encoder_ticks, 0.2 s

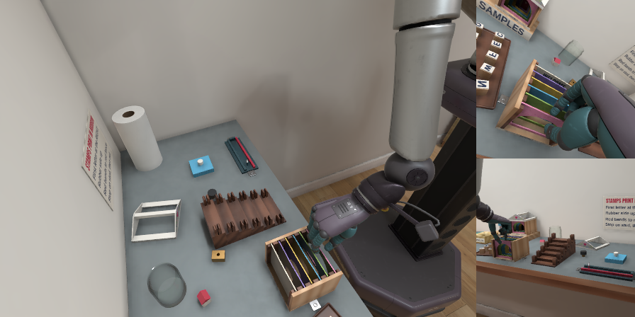R joints -2 64 27 109 36 -48 -34, 543 178 95, 16 1 -99, 99 0 16, 4, tips 15 32 124, 16 61 125, 7 43 72, -10 41 64, -22 39 58. Torso joints 765. Base. Camera 752 406 628, -12 -72 -68, -97 23 -7
2029,2775,2354,3291,2454,1503,1662,4,15,32,124,16,61,125,7,43,72,-10,41,64,-22,39,58,765,0,0,2048

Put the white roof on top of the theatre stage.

2036,2747,2365,3305,2475,1512,1645,4,15,33,124,16,62,125,6,43,74,-10,40,65,-22,40,58,765,0,0,2048
